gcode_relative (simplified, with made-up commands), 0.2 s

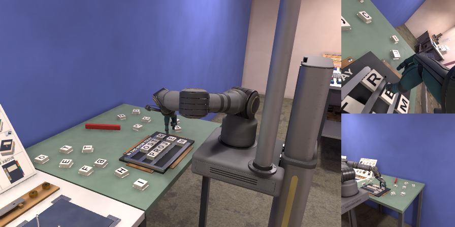R 387 -76 55, 0 0 -100, -3 -100 0, 31, tips 13 9 104, 13 69 105, 5 37 62. Base. Camera -130 993 587, 41 -84 -35, -89 -45 3

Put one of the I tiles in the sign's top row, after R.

G91 G1 X15.4 Y-51.3 Z-0.1 A0.0 B0.1 C-2.4 S30.9
